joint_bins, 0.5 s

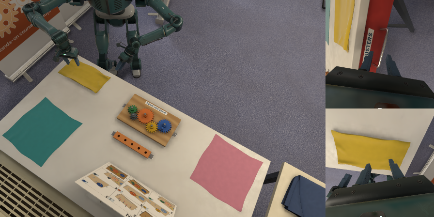R joints 100 36 -89 80 -83 97 56, 534 -203 913, 0 0 -100, -20 -98 0, 51. L joints 74 47 -95 116 -128 38 -46, 469 48 766, 42 -57 -70, -61 39 -69, 37. Torso joints 260. Base. Camera 1345 231 1955, -42 8 -90, 6 100 6

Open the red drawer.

129 124 126 110 126 127 163 118 98 122 133 111 82 105 141 85 128 128 128 128
